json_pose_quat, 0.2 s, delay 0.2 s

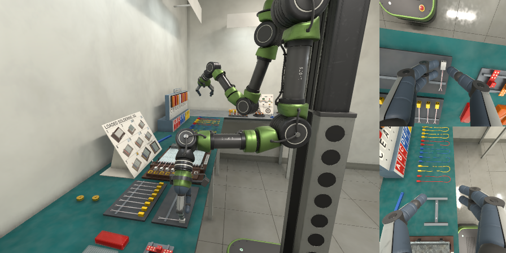R 446 -562 370, -1 -63 -78, -100 -7 7, 62, tips 0 -40 146, 12 39 146, -12 39 147. L 397 349 48, 0 -1 -100, -3 100 -1, 15, tips 0 17 145, 12 -16 147, -12 -16 147. Base. Camera 258 905 481, 20 -95 -24, -98 -20 0
{"right": {"position": [0.446, -0.562, 0.370], "rotation": [0.250, 0.698, -0.635, 0.219], "gripper": 0.062, "thumb": [0.000, -0.040, 0.146], "index": [0.012, 0.039, 0.146], "middle": [-0.012, 0.039, 0.147]}, "left": {"position": [0.397, 0.349, 0.048], "rotation": [0.001, 0.017, -1.000, 0.003], "gripper": 0.015, "thumb": [0.000, 0.017, 0.145], "index": [0.012, -0.016, 0.147], "middle": [-0.012, -0.016, 0.147]}, "base": [0.000, 0.000, 0.000]}

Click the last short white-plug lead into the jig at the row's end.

{"right": {"thumb": [0.000, -0.040, 0.145]}, "left": {"position": [0.399, 0.349, 0.039], "rotation": [0.001, 0.028, -1.000, 0.001], "middle": [-0.012, -0.015, 0.147]}}
